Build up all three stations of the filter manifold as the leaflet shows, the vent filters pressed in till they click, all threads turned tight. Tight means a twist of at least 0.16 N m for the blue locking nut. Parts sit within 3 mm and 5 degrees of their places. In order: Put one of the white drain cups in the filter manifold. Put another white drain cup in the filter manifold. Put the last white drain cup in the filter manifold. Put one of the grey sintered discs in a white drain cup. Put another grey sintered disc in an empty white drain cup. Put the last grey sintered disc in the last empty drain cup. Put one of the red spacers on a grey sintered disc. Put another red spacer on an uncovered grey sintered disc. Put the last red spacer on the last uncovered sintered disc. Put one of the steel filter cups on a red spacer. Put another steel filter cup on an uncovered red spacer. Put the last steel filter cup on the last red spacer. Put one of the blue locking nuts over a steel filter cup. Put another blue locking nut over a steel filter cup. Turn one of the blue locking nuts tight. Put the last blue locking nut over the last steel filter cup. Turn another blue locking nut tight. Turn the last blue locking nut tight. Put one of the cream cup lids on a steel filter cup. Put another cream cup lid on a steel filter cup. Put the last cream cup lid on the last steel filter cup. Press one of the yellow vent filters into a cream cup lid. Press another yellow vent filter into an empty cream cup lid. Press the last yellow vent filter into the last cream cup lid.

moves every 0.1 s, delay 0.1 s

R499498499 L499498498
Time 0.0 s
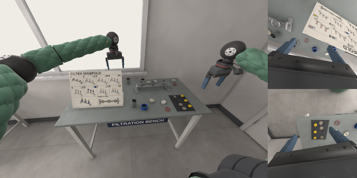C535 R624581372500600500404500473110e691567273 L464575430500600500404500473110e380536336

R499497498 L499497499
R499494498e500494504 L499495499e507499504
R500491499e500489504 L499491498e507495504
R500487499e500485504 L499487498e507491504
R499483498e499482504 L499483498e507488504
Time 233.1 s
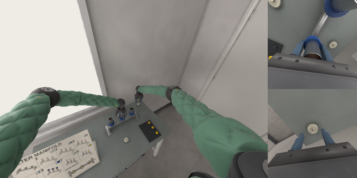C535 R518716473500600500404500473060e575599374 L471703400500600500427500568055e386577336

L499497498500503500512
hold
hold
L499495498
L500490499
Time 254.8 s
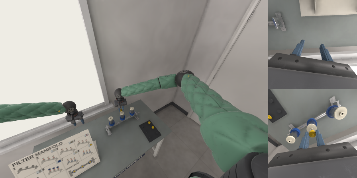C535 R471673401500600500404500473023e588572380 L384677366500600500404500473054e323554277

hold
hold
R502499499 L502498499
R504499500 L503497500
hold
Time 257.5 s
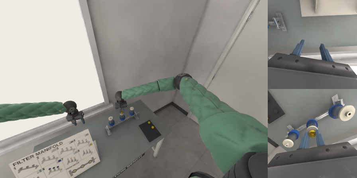C535 R471681403500600501404500473023e587577381 L384677367500600500404500473054e323554279

R503505498
R502502498
R502500498
L502497498
hold
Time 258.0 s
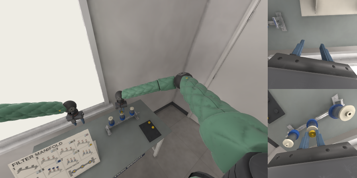C535 R472680402500600500404500473023e587575380 L385677366500600500404500473054e323554277

hold
hold
hold
R502499499500500499513
hold
R502498499
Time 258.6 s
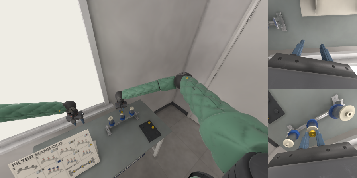C535 R472680402500600501404500473023e587575380 L385677366500600500404500473054e323554277

R501496499
R501490499
R502484498500500501506
R507479498
R514478498
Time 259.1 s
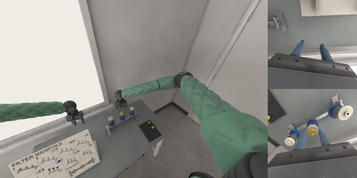C535 R472676401500600500404500473042e590572379 L385677366500600500404500473054e323554277

R528490499e516493497
R541503498e527499493
R548514498e531508490
R549521498e530510489
R548524498
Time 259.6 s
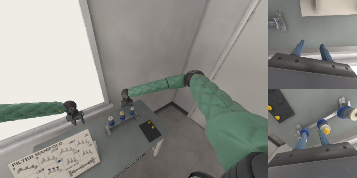C535 R488675401500600501404500473042e604570376 L385677366500600500404500473054e323554277

R547524498
R548525497
R548525497e526510486
R547525498e523508487
R547525498e523508486 L501499499
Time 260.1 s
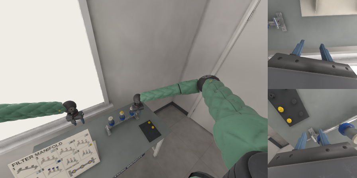C535 R513689400500600500404500473042e622575368 L384677366500600500404500473054e323554277

R547525497e521510486
R546525498e518509487
R542527498
R535526498
R524522498
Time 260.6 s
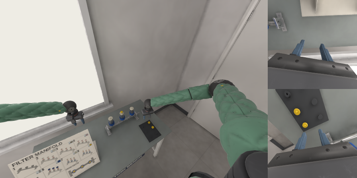C535 R538704400500600500404500473042e636578359 L384677366500600500404500473054e322554277

R513515499
R505509500
R501505499
hold
hold
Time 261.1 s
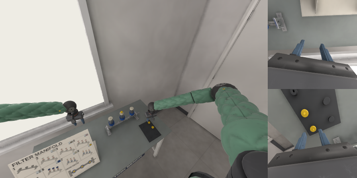C535 R545712400500600500404500473042e638582356 L384677366500600500404500473054e322554277

hold
hold
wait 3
R498499499
hold
hold
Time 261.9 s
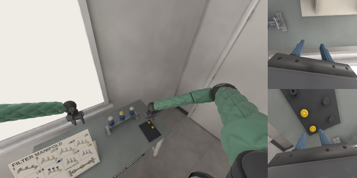C535 R545712400500600500404500473042e638582356 L384677366500600500404500473054e322554277

hold
R500504498
R499510498
R499516498e485510508
R500518499
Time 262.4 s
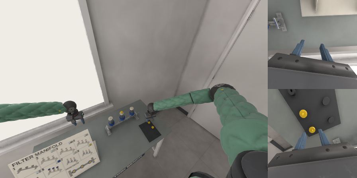C535 R544715399500600500404500473042e637583357 L384677366500600500404500473054e322554277

R500514499
R500508498500500499460
R500502499500500499460
R500500499500501500460
R501499499500501500464
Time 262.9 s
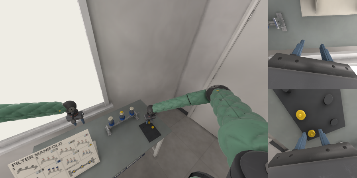C535 R544722399501600500404501473036e634586358 L384677366500600500404500473054e323554277

hold
R500498499
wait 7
R501499499
hold
hold
R501491498
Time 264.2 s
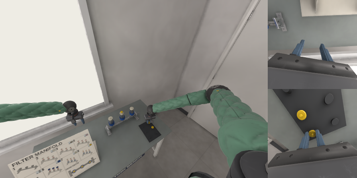C535 R544722399500600500403500474023e634586358 L384677366500600500404500473054e323554277

R500482499
R494469501
R487458503e497484506
R479455507e490482511
R471456510e484485514
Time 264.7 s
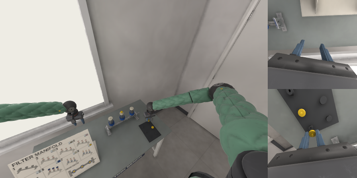C535 R541710400500600500403500474023e636581358 L384677366500600500404500473054e322554277

R466460512e477489517
R464463513500499500500e474490518
R462465514e470492519
R459465514e467491520
R460467514
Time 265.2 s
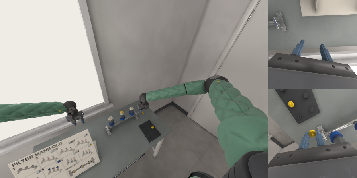C535 R523688407500600500404500473023e627573365 L384677366500600500404500473054e323554277

R460467515
R462472513
R464476513
R474488509e468499513
R483497506
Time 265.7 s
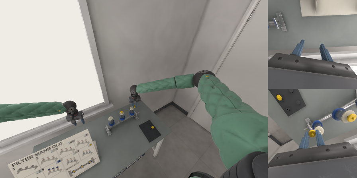C535 R502673415501600500404500473023e612568373 L384677366500600500404500473054e323554277

R492501503
R499502500
R502501499
hold
R501499499
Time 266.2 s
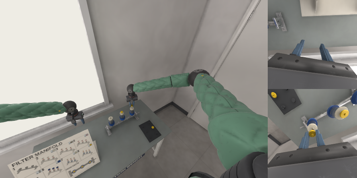C535 R497673417500600500404500473023e607568375 L385677366500600500404500473054e323554277

hold
hold
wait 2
R502499499
R503499499
hold
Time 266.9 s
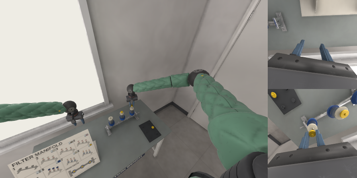C535 R497673417500600500404500473023e607568375 L385677366500600500404500473054e323554277

hold
hold
R500503500
R500508500
R500510500
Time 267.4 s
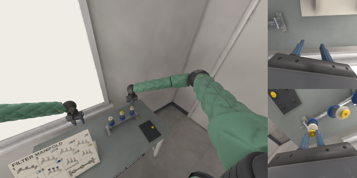C535 R497675418500600500404500473023e606569375 L384677366500600500404500473054e323554277

R501509500
R501507499
R501505499
R501504499
R501504499
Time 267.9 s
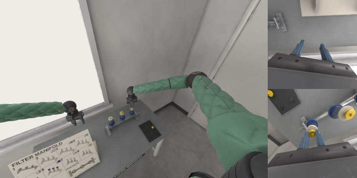C535 R497680418500600500404500473023e605572375 L385677366500600500404500473054e323554277

R501503499
hold
hold
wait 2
R502505499
R502508499
